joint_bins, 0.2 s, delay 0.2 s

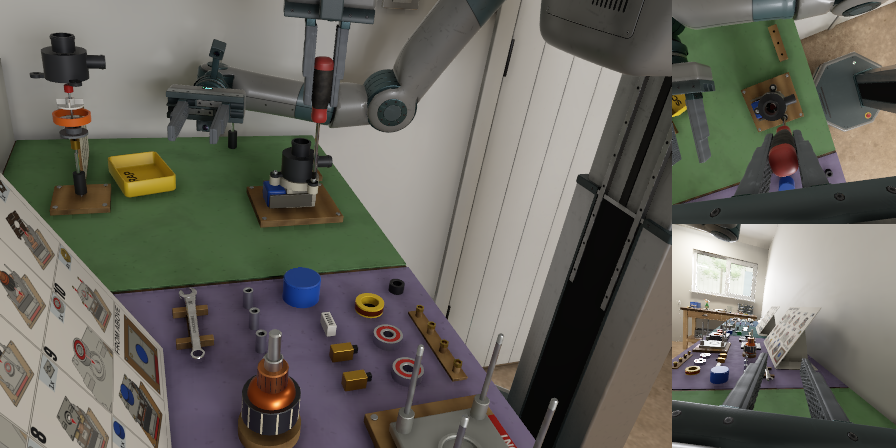R joints 22 13 7 74 99 -86 97, 654 -156 152, 26 97 0, 97 -26 0, 50. L joints 85 -2 -92 100 85 -89 0, 461 -142 214, 0 0 -100, -98 21 0, 29. Torso joints 868. Base. Camera 734 712 484, -31 -82 -48, -95 30 10

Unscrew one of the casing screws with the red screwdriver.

128 128 128 127 128 128 127 100 124 128 131 128 124 124 214 3 129 128 128 128
